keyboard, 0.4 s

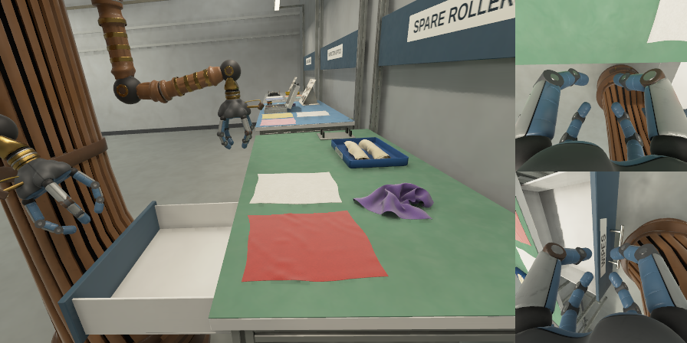R -482 322 614, 52 85 -4, -56 38 74, 55, tips 0 -37 179, 37 0 178, 0 38 178, -37 0 179. L -103 264 1086, 0 100 0, 66 0 -75, 70, tips 0 45 179, 44 0 179, 0 -45 179, -45 0 179. Base. Camera 1186, -2 34 94, 100 7 0

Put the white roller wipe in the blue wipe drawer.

R> r34 x1
